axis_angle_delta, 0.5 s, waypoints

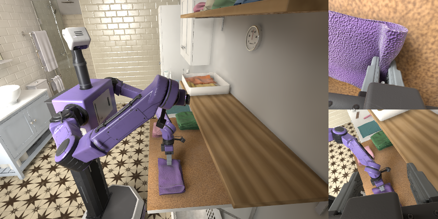R 561 -236 1376, 11 86 -50, 99 -13 0, 80. L 509 -72 886, 3 -24 -97, -15 96 -24, 16. Base. Camera 597 -817 1647, -12 87 -47, 99 12 -3

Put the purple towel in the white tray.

right position: 0.1 -0.1 0.0
left position: 0.8 -2.6 6.7; rotation: -0.12 -0.17 -0.98 0.5; gripper: 0.9
base: 0.0 0.0 0.0
